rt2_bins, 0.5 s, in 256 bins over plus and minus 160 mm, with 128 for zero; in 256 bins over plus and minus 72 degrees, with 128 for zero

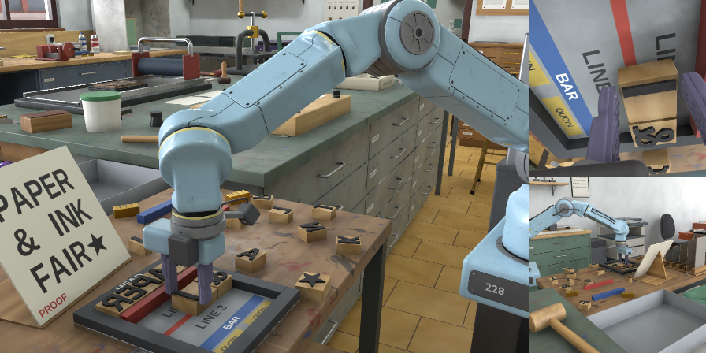R 633 -305 40, 0 1 -100, 18 -98 -1, 45. Base. Camera 1044 132 388, -74 -60 -30, -63 78 0

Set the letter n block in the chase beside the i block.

0 67 121 147 127 128 67 69 128 128 128
